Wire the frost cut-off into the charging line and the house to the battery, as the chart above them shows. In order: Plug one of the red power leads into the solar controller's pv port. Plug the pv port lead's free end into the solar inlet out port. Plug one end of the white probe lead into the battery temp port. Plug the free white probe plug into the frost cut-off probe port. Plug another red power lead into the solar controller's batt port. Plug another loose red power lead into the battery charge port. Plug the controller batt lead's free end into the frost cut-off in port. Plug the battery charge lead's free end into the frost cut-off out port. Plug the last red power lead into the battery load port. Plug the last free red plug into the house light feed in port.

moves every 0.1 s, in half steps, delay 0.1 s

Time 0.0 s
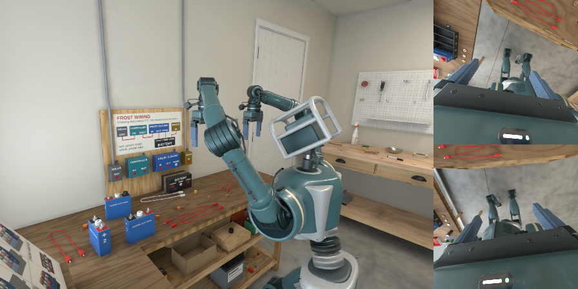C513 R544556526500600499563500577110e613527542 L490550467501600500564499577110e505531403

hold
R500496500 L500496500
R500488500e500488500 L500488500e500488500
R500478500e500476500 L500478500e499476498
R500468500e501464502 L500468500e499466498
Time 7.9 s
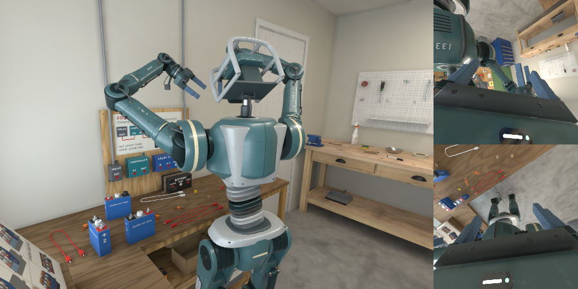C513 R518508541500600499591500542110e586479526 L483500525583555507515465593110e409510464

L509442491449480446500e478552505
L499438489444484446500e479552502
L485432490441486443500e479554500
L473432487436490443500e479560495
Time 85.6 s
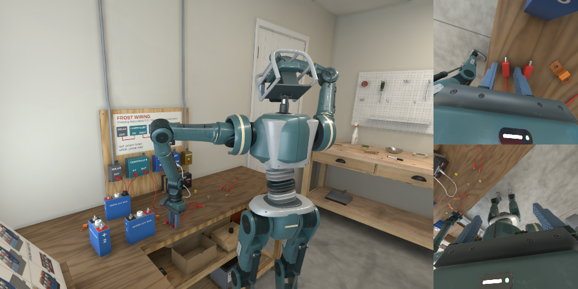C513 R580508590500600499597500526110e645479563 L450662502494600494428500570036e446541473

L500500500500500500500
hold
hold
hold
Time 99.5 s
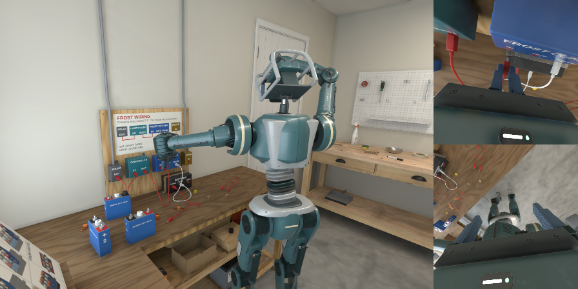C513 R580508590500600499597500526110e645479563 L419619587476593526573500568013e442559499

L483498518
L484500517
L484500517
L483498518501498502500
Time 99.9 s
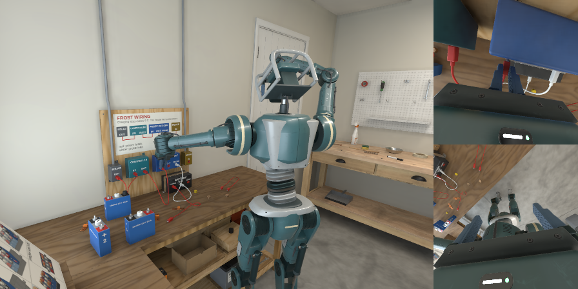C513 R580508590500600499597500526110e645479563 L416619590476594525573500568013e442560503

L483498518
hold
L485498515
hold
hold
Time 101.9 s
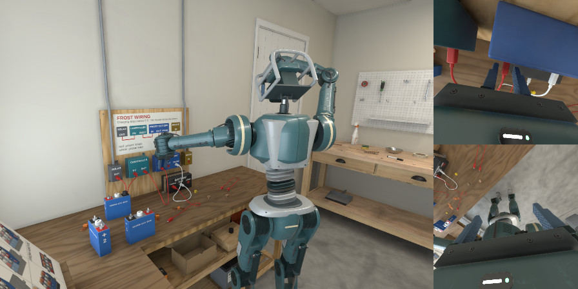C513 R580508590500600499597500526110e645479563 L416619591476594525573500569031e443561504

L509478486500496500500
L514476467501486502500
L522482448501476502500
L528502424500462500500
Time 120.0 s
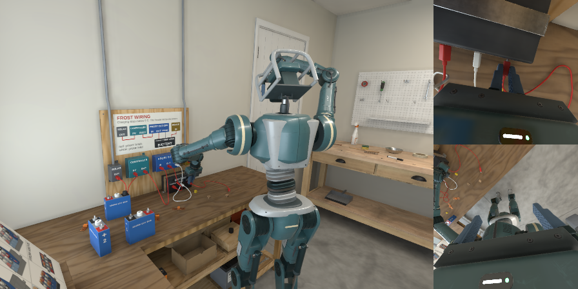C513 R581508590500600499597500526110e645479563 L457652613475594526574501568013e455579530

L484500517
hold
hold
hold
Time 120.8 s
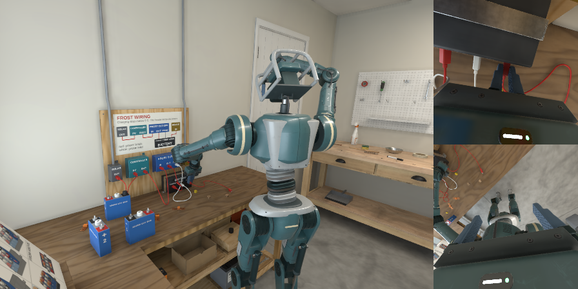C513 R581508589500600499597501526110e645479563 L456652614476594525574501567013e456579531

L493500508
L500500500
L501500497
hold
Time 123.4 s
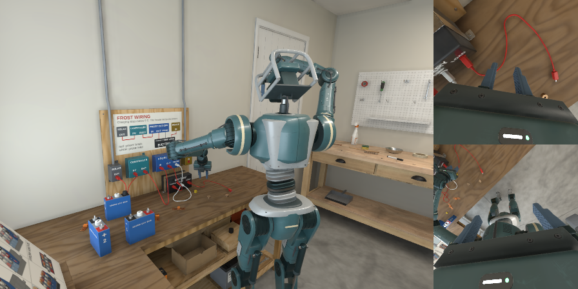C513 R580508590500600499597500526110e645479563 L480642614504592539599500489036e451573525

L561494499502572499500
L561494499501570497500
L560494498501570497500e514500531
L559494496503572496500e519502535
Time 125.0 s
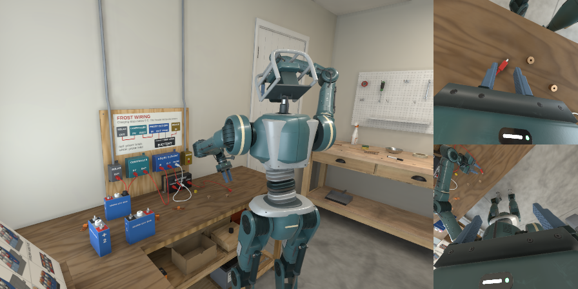C513 R580508590500600499597500526110e645479563 L524648610534588468433500426036e482579560

L502510499500514500500
hold
L500500500
hold
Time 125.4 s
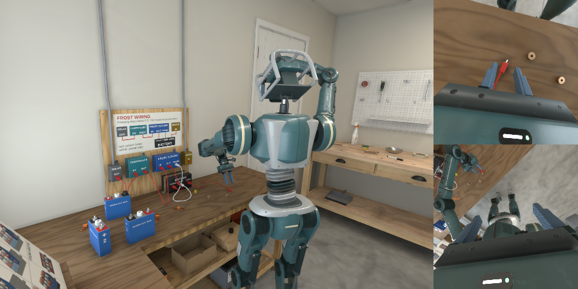C513 R580508590500600499597500526110e645479563 L525651610530588463423500436036e487579562

L500502500
L500518500
L503536501
L504542500
L503542501
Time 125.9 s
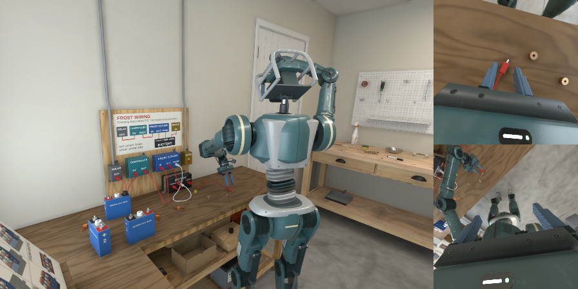C513 R580508590500600499597500526110e645479563 L525653610530588464423500436036e489581562

L501534502
L500522500
L500510500
hold
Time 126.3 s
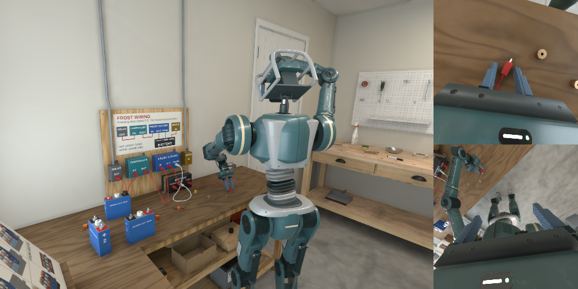C513 R580508590500600499597500526110e645479563 L526662610530588463423500436036e494584563

L500500500
L500500500500500500464
hold
hold
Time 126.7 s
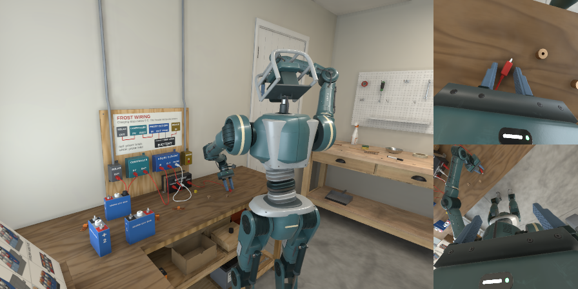C513 R580508590500600499597500526110e645479563 L526662610530588464423500436033e494584563

hold
hold
hold
hold
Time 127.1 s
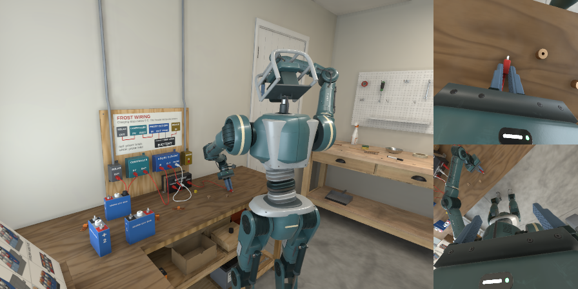C513 R580508590500600499597500526110e645479563 L526662610530588463423500436013e494584563

hold
L496488502500498500500
L493476504500490500500
L480464509500474500500
L469460514500460500500
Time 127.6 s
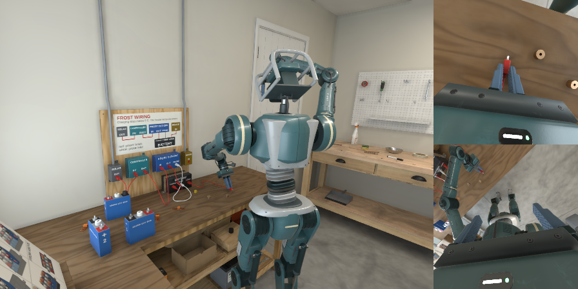C513 R580508590500600499597500526110e645479563 L525659611532588465427500432013e491583562

L458462520500446500500e433482472
L453468523500436500500e432484466
L448472525500430500500e436488459
L450474524500430500500
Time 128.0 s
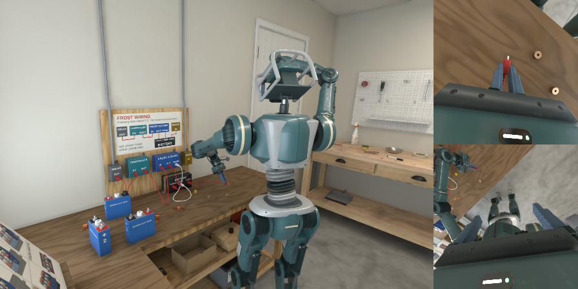C513 R580508590500600499597500526110e645479563 L515650615543588482462500407013e478580556

L450474522500430500500
L449474523500430500500
L449474523500430500500
L450474522500430500500
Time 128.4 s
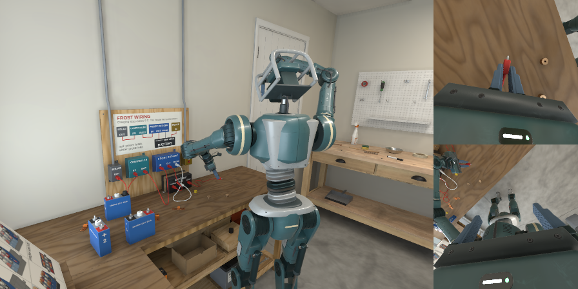C513 R580508590500600499597500526110e645479563 L503645620546588507515500401013e465578546

L451474519500432500500e462478463
L451474519498432501500
L451472519498430501500
L451472515500430500500
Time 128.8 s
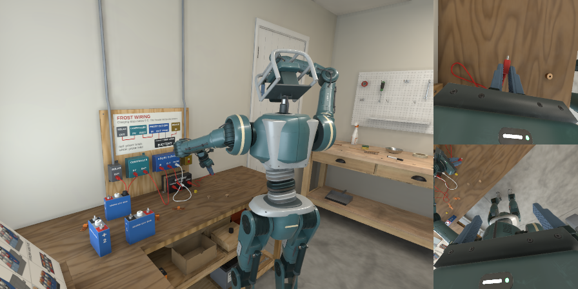C513 R580508590500600499597500526110e645479563 L492639625536588529563500422013e457574538

L450472513500430500500
L452470512500430500500
L453470509500430500500
L453468505500428500500
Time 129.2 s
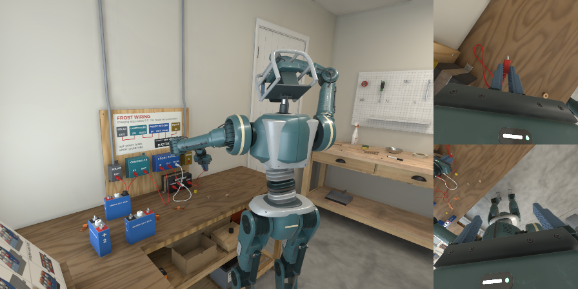C513 R580508590500600499597500526110e645479563 L482632627517588544593500464013e453570533

L452464498498428501500e491478496
L455462492500430500500
L457462482500430500500
L458464477500430500500
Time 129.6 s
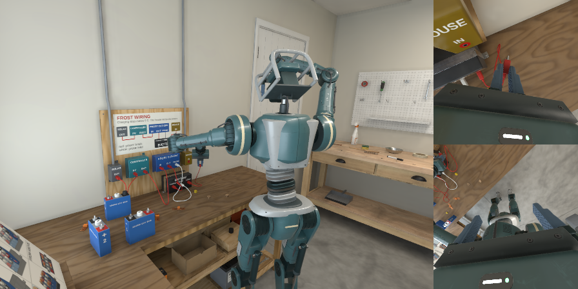C513 R580508590500600499597500526110e645479563 L472624626492588547599500517013e451566531

L462476484500432500500
L465492494500438500500
L473504501500454500500
L482508505500470500500
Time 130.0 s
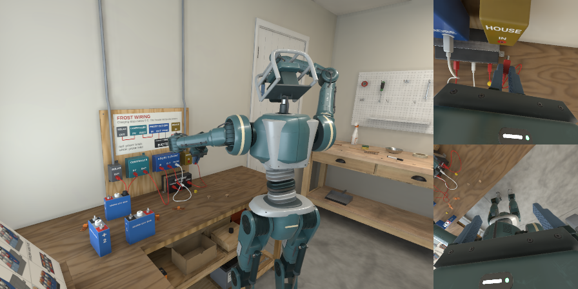C513 R580508590500600499597500526110e645479563 L464620623472588538580500561013e451566533

L490506503500486500500
L496502502498496501500
hold
L503500501500500500500
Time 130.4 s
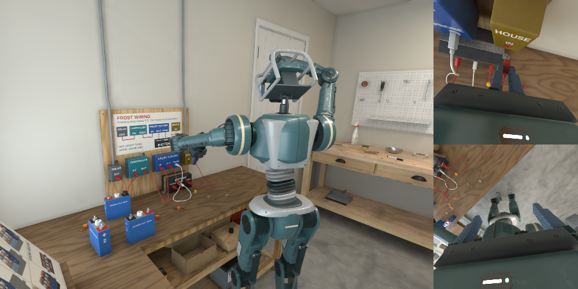C513 R580508590500600499597500526110e645479563 L462621624468588534573501568013e453567535

hold
L497500499
L490498503501500502500
L481496508505500504500
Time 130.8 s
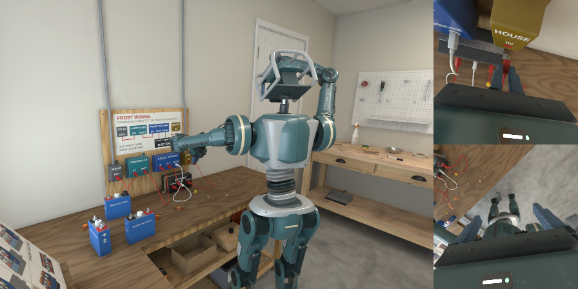C513 R580508590500600499597500526110e645479563 L462621624468588534573500568013e453567535

L479496511505500504500
L480498513
L485498515501500502500
L488498515
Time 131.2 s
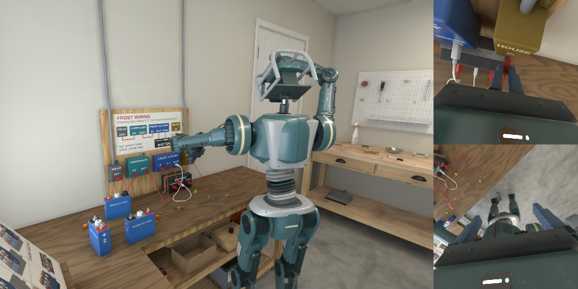C513 R580508590500600499597500526110e645479563 L458620626466587536573501568013e453567535

L481500519e503492510
L479502520
L479502520
L479502520
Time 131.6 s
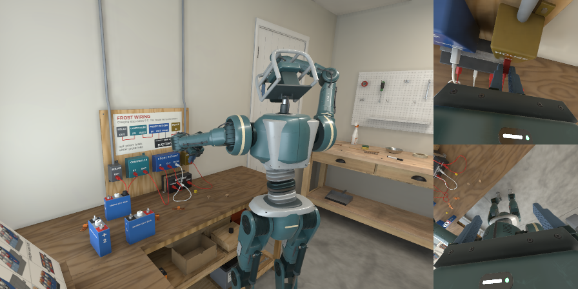C513 R581508589500600499597501526110e645479563 L456620627466587535573501568013e454566537

hold
hold
L483502516
L489502510
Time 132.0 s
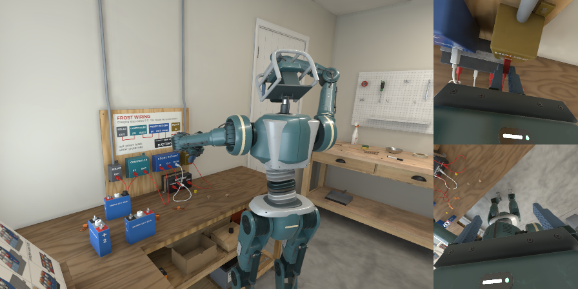C513 R581508589500600500597501526110e645479563 L456620627467588534573501568013e454566538

L495502503
L499502498
L501502497
hold
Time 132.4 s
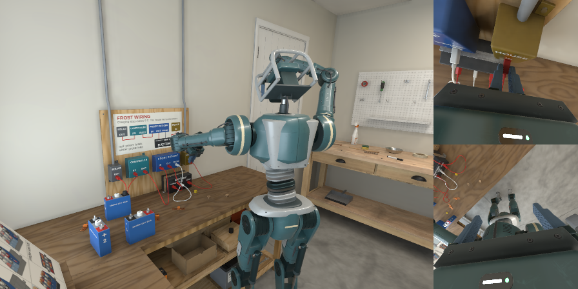C513 R580508590500600499597500525110e645479563 L456620627466587536573501568013e453566536

hold
L501500497500500500518
hold
hold
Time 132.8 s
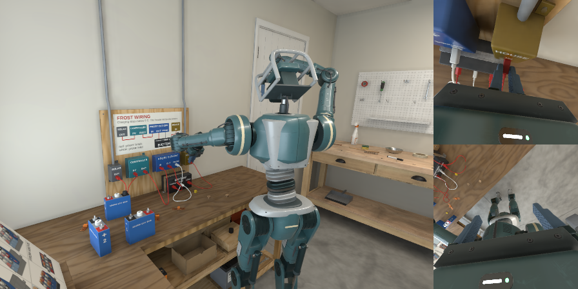C513 R580508590500600499597500526110e645479563 L456620627465586537573501568018e453566536

L500500500
hold
hold
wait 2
L504490495
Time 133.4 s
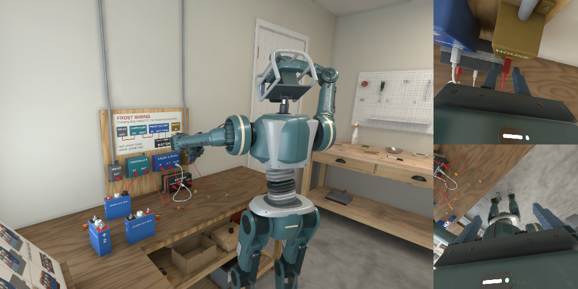C513 R580508590500600499597500526110e645479563 L456620627465586537573501568031e453566536

L511478487
L524464473
L538458460
L549458447
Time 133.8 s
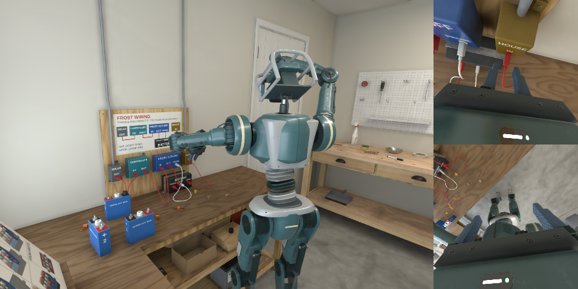C513 R580508590500600499597500526110e645479563 L460614623465586537573501568031e452565534

L556466439
L558472435e491490482
L555476437e492490484
L543482452e495494491
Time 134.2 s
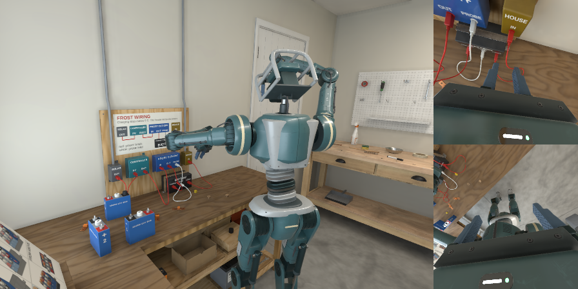C513 R580508590500600499597500526110e645479563 L473607610465586537573501568031e449562529

L529490469e498498496
L514496484e500496500
hold
hold
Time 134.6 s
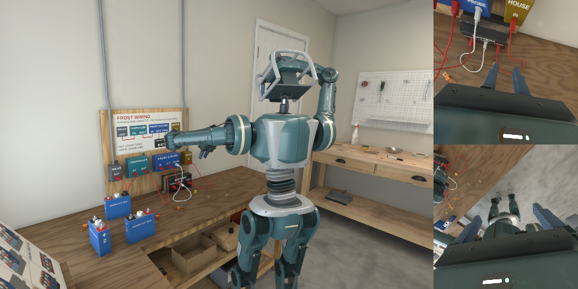C513 R580508590500600499597500526110e645479563 L478605604465586537573501568031e448561528

hold
hold
hold
hold
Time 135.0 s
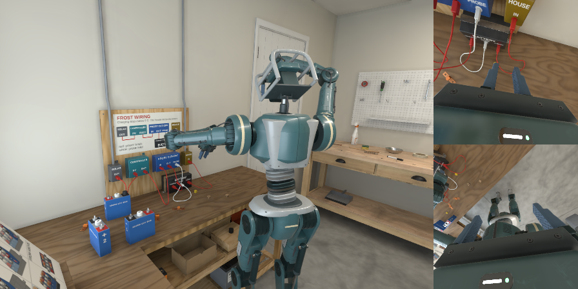C513 R580508590500600499597500526110e645479563 L478605604465586536573501568031e448561528

hold
hold
hold
hold
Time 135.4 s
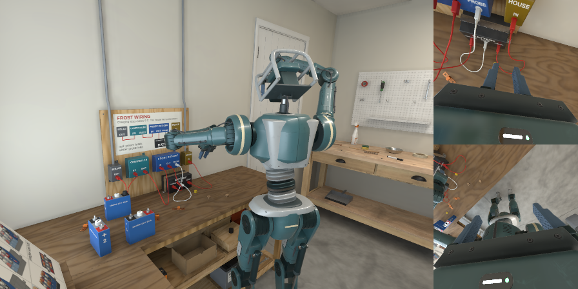C513 R580508590500600499597500526110e645479563 L478605604465586536573501568031e448561528

done
